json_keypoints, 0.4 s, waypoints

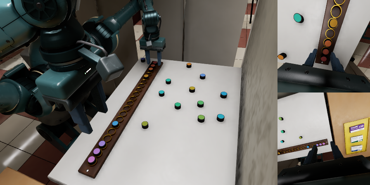R 399 -311 280, 0 0 -100, 0 -100 0, 44. L 294 257 48, 0 0 -100, -100 0 0, 44. Base. Camera 607 -492 532, -38 67 -63, 91 40 -12
{"right": {"points": [399.5, -310.9, 400.3, 399.4, -279.1, 280.2, 399.5, -342.8, 280.3]}, "left": {"points": [293.4, 257.7, 168.0, 261.3, 257.3, 48.0, 325.7, 257.3, 48.0]}, "base": [0.0, 0.0, 0.000]}

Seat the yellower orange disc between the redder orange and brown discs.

{"right": {"points": [399.5, -310.9, 400.1, 399.4, -279.1, 280.1, 399.5, -342.8, 280.1]}, "left": {"points": [440.7, 319.8, 171.5, 408.4, 319.6, 51.5, 472.8, 319.5, 51.5]}, "base": [-0.2, 0.1, 0.000]}
